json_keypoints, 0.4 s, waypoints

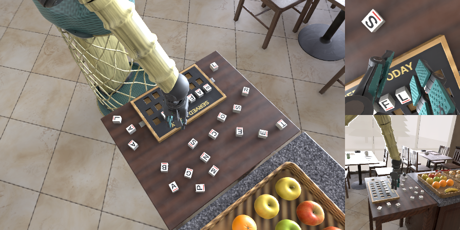R 693 -285 944, 0 0 -100, -90 -44 0, 41. Base. Camera 950 -596 1768, -31 35 -89, 80 60 -4
{"arm": {"points": [693.3, -284.1, 1063.6, 720.2, -271.2, 943.6, 665.9, -297.8, 943.7]}, "base": [0.0, 0.0, 0.000]}

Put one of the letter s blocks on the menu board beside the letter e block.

{"arm": {"points": [763.1, -300.3, 1056.8, 773.5, -271.9, 936.8, 754.2, -329.2, 936.8]}}
